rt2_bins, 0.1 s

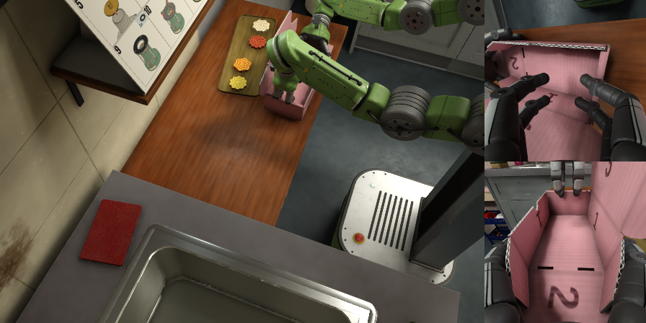R 513 -86 850, -1 95 -31, 100 1 0, 126, tips 18 -74 146, 18 69 146, -18 67 146, -18 -66 146. L 520 54 901, 0 -40 -92, 5 91 -40, 41, tips 19 27 146, 18 -30 146, -18 -31 146, -18 22 144. Base. Camera 342 874 1831, 19 -49 -85, -93 -37 0

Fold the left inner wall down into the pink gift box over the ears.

0 128 128 128 128 128 128 2 128 128 128 128 128 128 128 128 128 128 128 128 128 128 137 128 128 128 133 128 133 128 128 123 128 128 123 128 128 135 127 128 128 128
